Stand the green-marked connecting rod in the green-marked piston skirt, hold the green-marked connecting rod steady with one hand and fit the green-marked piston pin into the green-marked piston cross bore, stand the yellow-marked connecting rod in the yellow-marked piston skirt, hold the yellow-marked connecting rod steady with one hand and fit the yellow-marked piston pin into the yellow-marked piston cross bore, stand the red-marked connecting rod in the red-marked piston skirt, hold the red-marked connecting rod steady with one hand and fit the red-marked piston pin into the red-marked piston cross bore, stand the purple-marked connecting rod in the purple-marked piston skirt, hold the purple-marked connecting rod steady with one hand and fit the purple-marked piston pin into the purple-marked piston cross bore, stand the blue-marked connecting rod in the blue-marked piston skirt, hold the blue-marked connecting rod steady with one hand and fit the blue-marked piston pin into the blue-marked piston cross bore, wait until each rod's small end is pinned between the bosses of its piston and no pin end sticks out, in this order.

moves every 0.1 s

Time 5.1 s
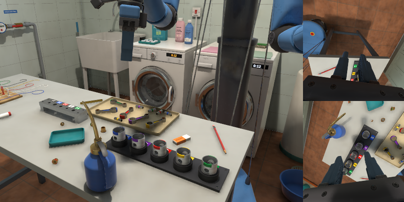C523 R483541417490597479494521598043e513519497 L598562381477597491449481416026e612533461

R496510521497532497500 L453501518509494512500
R495510521497532497500 L453502518511493512500
R496510522497531497500 L454502518513493512500
R496510522497531497500 L455502519515494510500
R496511522497532497500 L455502519516494509500
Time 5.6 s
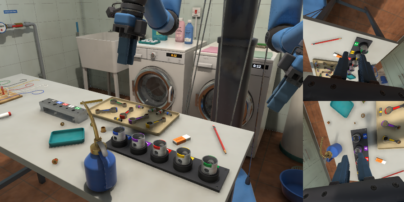C523 R481546429483597481552525582022e515525507 L572563391458590508463491408026e609533461

R497511522497532497500 L455503519518495507500
R497511522497532498500 L455503519520495505500
R496511522498532498500 L456503519521496503500
R496511522498532498500 L456503519522496502500
R497512522497532498500 L456504520523497500500
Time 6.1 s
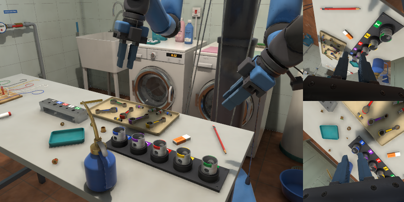C523 R479553441478597488590525535022e518529516 L547565401449578536471524407026e604531454

R496512522497532498500 L457504520523498499500
R496512523497532499500 L459504519523499497500
R497512523497532500500 L460505518523500495500
R497512523497532500500 L460504518522501493500
R497513523497532500500 L462504517522501493500
